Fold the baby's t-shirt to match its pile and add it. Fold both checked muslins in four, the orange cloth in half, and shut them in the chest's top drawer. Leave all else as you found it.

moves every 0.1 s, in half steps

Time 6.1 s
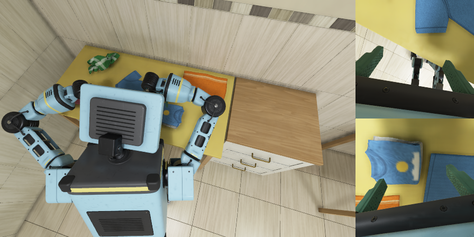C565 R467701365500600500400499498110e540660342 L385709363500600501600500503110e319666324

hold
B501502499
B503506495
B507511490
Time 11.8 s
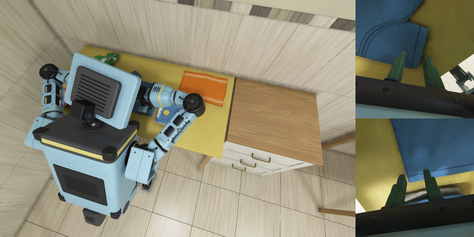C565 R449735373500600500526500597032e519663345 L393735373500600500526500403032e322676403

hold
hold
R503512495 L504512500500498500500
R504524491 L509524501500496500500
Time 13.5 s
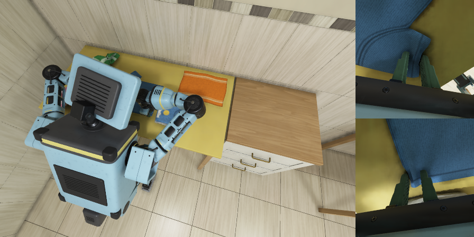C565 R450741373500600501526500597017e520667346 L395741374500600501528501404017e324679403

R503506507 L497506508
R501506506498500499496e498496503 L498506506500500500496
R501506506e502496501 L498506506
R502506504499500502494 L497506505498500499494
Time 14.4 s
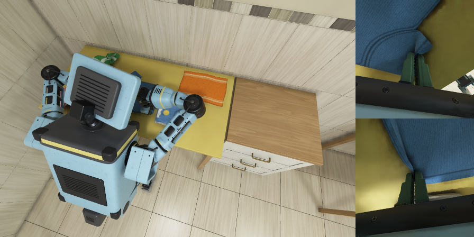C565 R451741375500600500526500597004e520667346 L394741376500600500527500404005e322679403

R501496503494502501500 L500484504494510501500
R501488503489502502500 L501464506491520503500
R501486503489500502495 L504456512489522502500
R502484504489500502500 L506458516487522501500
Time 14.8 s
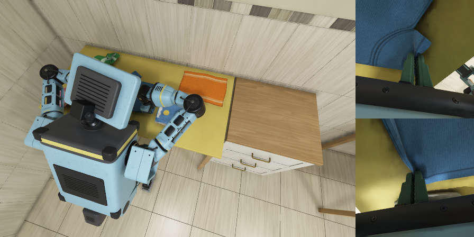C565 R451739375498600494526506596003e519667346 L394734377498600494516494401005e321677403

R502484508488500504500 L506460523487522501500
R501486510488498504500 L508464529487522501500
R502488511488498504500 L510466535488522500500
R504490512489500502500 L511472538488522500500
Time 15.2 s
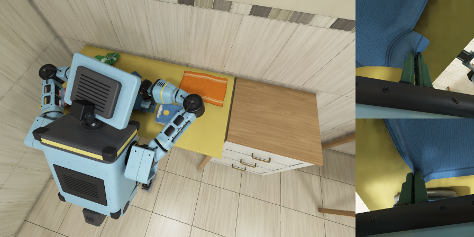C565 R451736377496599485525516595002e519668347 L396726383496599485499485401005e322676402

R505490515489500502500 L512476541488522500500e513494501
R505490515488500504500e489500510 L511480545488522500500
R505492515488500504500 L512484548487522499500
R504494517489500502500 L513490549487522499500
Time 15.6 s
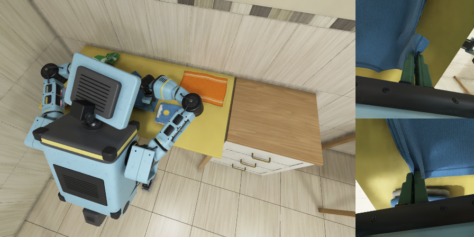C565 R452733380493597476525524594002e517668348 L398721393494597476483475405005e325675403

R504498517489500502500 L513498549488522497500
R504498517488500504500 L514500548488520497500
R505498515488500504500 L513506546488520497500
R505500515489500502500 L514512545486522496500
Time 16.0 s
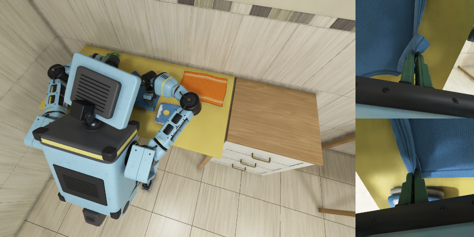C565 R453733384491594468524534591002e515670351 L401721404491594467467466412004e331679405

R505502515487500501500 L513518542486520496500e531508503
R503504514487500501500 L512522541487520494500e534500503
R503506509488500504500 L510526535487520494500e532504502
R503508509488500504500 L509530530487520494500e531506501
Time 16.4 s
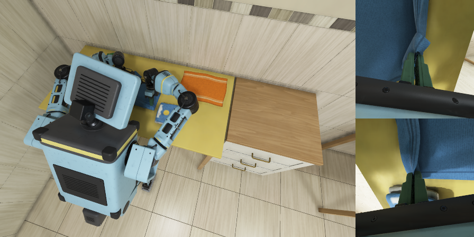C565 R454733387489591459523542588002e512673354 L404726413489590459452459422004e339681405

R503510509489500502500 L506534523487520494500e532508502
R503510507489500502500 L506536520487520491500e528518501
R501512503489500502500 L503540514487520491500e523528501
R499512502489500502500 L502540508487518494500
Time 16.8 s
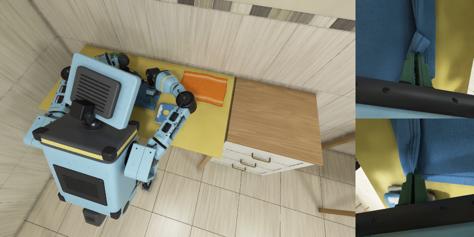C565 R454736388487586451522550584002e510676357 L405734417487586451439454435004e345685406

R499506502493500503500 L501524503493510496500
L500508500
R500500500 L500500500500500500500
hold
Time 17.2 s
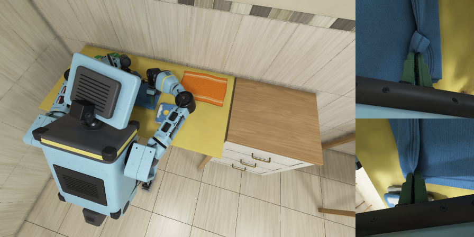C565 R454737389486585449522553582002e509677357 L405737418486585449435453440004e347687406

hold
hold
hold
R503496509 L500496496
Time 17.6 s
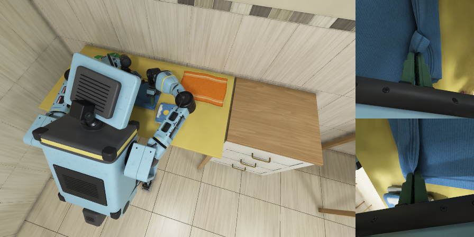C565 R454737389486585449522553582002e509677357 L405737417486585449435453440004e347687406

R505494518 L498492492
R505496522 L497492491
R506500523 L496496488
R507504522 L497502486
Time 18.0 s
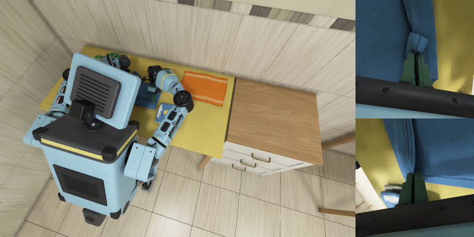C565 R456736394486585449522553582002e507678359 L404735415486585449435453440004e345687406

R505508518 L496506488
L497506493
hold
hold
hold
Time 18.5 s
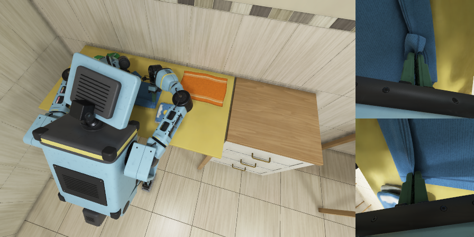C565 R456737396486585449522553582002e506679360 L404736414486585449435453440004e344687406

hold
L504500512
R500500500498500499518 L506500523500500500516
R499496494 L500498514
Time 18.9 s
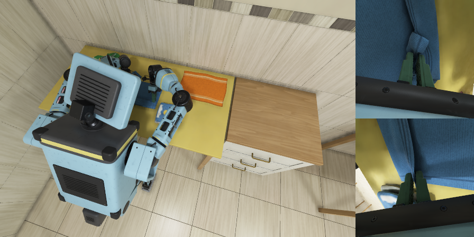C565 R456737396486585449522553582014e505679360 L405736417486585449435453440016e346688406

R498492489500500500517 L493494500500500500516
R498490496 L494492501
R500490507 L500490512e506488499
R506486523 L507486526e521478497
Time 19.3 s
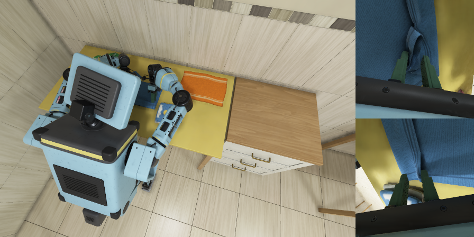C565 R456735396486585449522553582024e506678360 L404734418486585449435453440024e346686406

R512478534500500500503 L511478538501500498503e534472496
R509474537511500498500 L514476540512502496500e527472496
R509474537523500494500 L514476538523502494500e508474498
R509476537527500491500e500468493 L513478535526502493500e498474496
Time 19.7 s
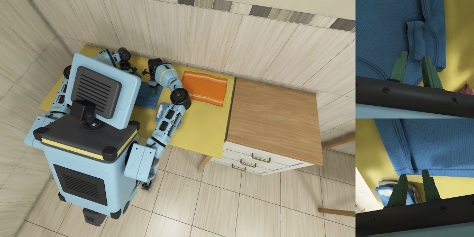C565 R458729404489590458523543587027e503675361 L407729427489590458433462436027e351681405

R509478537526500493503e500468493 L512478536526502493503e496470495
R507476538526500493500 L514478538527502491500
R509478537526500493500 L514480538525502490500
R509476537526500493500 L514478538525502490500
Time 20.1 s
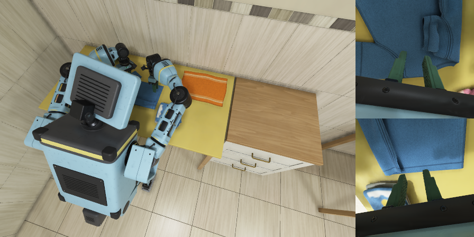C565 R460724412494597477525524594030e503669359 L410724435494597477430479431030e350675404

R508476536526500493500 L514478533524502492500
R505486522 L509486520515502495500
R502494508506500499503 L503494507506500499500
hold
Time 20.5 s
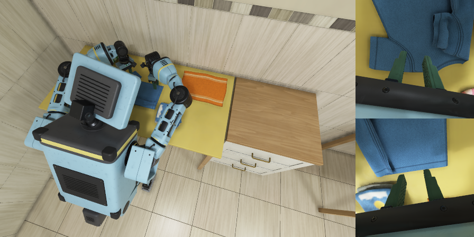C565 R461721416496599487526514596033e503666358 L411721439496599486429488430030e349672404

hold
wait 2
R509510523506500499500 L506506535506502499500
R517520547512500496500 L512512570511502498500
R520526551513500494500 L515522576512504496500
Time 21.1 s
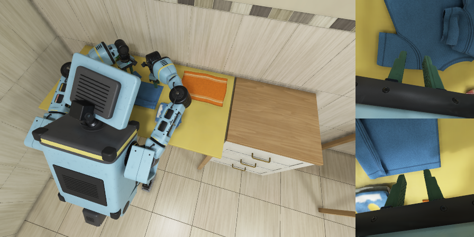C565 R463724421497600491526509596033e502667359 L412722446497599490429491430030e354674403

R515528543512500496500 L513528568512504496500
R511532531511500498500 L509532556512502496500
R509538520510500499500 L507538545511502498497
R508544513506500499500 L504552534
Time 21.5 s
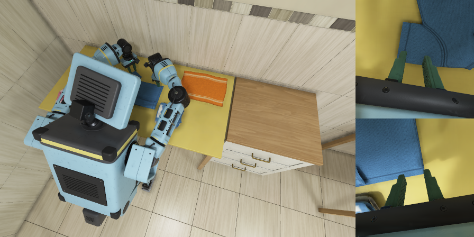C565 R465731429499600499526501597033e501671361 L414729459500600498427499432030e363679402

R505548508 L505558525
R502530504 L503538514503500499500
hold
hold
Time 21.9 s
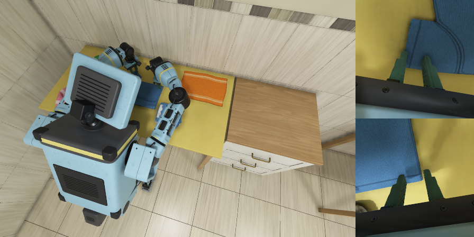C565 R466737430500600500526501597033e501674362 L415737462500600500427500432027e367684402

L500500500
hold
hold
hold
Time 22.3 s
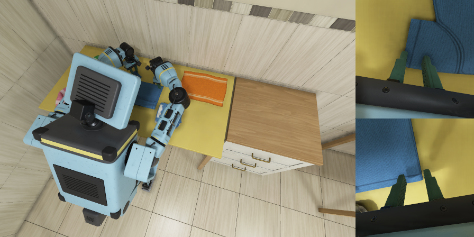C565 R466737430500600500526500597033e501674362 L415737462500600500427500432027e367684402

R502506501 L514506497
R502512501 L525512495
R502516501 L525514495
R502514501 L514512497
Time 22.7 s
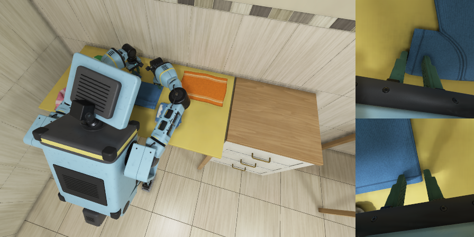C565 R467739430500600500526500597033e501675362 L419739461500600500427500432027e372686400

R500512500e501500503 L506512499
R498512499e500498500 L503514499
hold
L503514499
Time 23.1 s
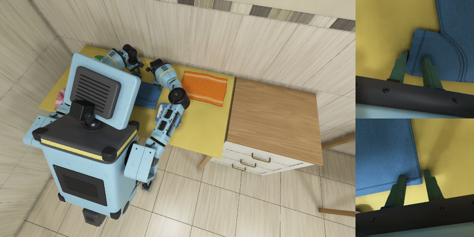C565 R466741430500600500526500597033e501675362 L419740461499600501427500432027e373686400

hold
hold
R501506498500500500493 L501510498498500499495
R500506496500500500487 L499508494498500499490
R499504494 L498506496e477492506
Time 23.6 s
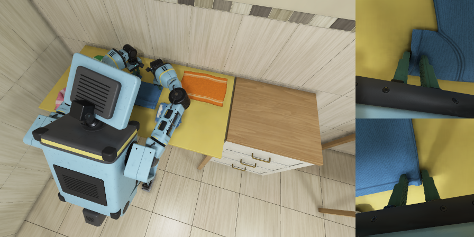C565 R466741429500600500526500597020e502675362 L419740460499600500427499432017e372686400

R499504494500500500494 L497506498501500498495
R497506493 L495506497
R497506493500500500493 L495506497498500499494
R498504492500500500493 L493506496498500499494
